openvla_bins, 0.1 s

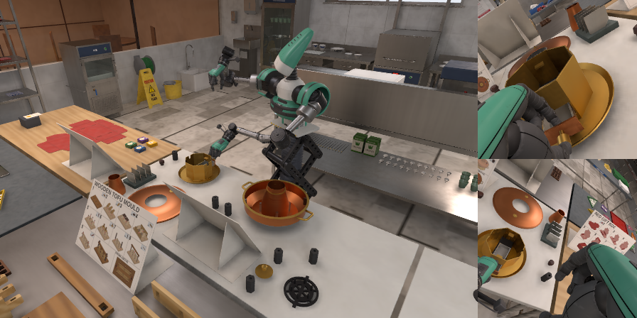R -129 -423 1878, 0 88 48, -74 32 -59, 28, tips 15 17 124, 15 77 125, 7 43 74, -10 40 66, -21 39 60. L -158 -4 1933, -28 88 39, 60 -16 78, 10, tips 15 -31 124, 15 -66 124, 6 -45 63, -10 -43 56, -22 -42 51. Base. Camera 981, 0 -88 -48

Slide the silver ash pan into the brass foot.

128 128 128 128 128 128 77 128 128 128 128 128 128 128 128 128 128 128 128 128 128 128 128 128 128 128 128 128 0 128 134 130 127 122 130 128 128 128 128 128 128 128 128 128 128 128 128
